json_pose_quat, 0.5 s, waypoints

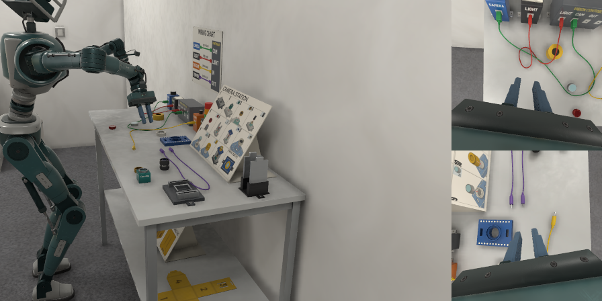R 448 -358 108, 13 -46 -88, -97 -24 -2, 22. L 487 165 174, 34 -7 -94, -18 -98 1, 26. Base. Camera 68 -2061 572, 38 87 -32, 92 -39 4
{"right": {"position": [0.448, -0.358, 0.108], "rotation": [0.145, 0.760, -0.600, 0.201], "gripper": 0.022}, "left": {"position": [0.487, 0.165, 0.174], "rotation": [0.019, 0.980, -0.088, 0.176], "gripper": 0.026}, "base": [0.000, 0.000, 0.000]}

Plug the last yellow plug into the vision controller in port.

{"right": {"position": [0.382, -0.395, 0.068], "rotation": [0.191, 0.628, -0.735, 0.169]}}
